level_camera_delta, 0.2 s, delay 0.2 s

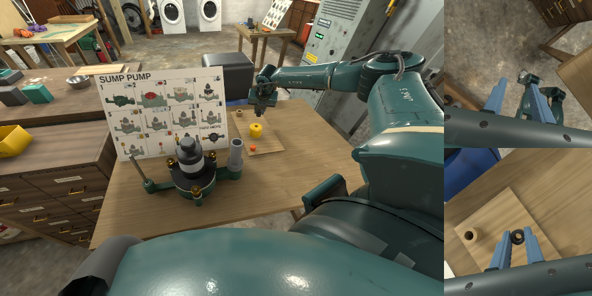R 171 427 632, 9 91 40, 98 0 -21, 21. L -495 221 -15, 0 100 0, 67 0 74, 36. Base. Head -31 47. Camera 486, 0 73 68, 100 0 0

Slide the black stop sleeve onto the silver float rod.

R493480494500500500479 L500500500 B500500500
